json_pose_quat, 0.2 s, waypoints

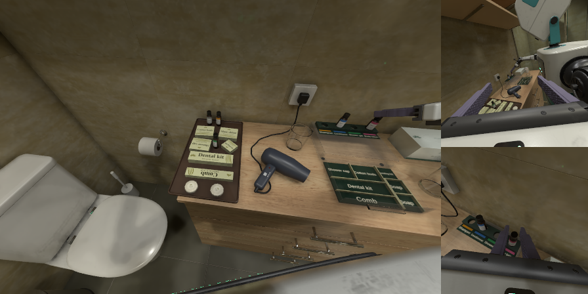R 531 -726 140, 78 5 -62, 6 -100 0, 30. L 250 254 383, 18 -98 -7, -98 -17 -9, 128. Base. Camera 148 -14 489, 66 -11 -74, -17 -99 0
{"right": {"position": [0.531, -0.726, 0.140], "rotation": [0.014, -0.899, -0.027, -0.436], "gripper": 0.030}, "left": {"position": [0.250, 0.254, 0.383], "rotation": [0.412, 0.541, -0.493, 0.543], "gripper": 0.128}, "base": [0.000, 0.000, 0.000]}

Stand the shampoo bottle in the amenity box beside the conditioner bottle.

{"right": {"position": [0.538, -0.700, 0.165], "rotation": [0.014, -0.899, -0.026, -0.436]}, "left": {"position": [0.249, 0.255, 0.383]}}
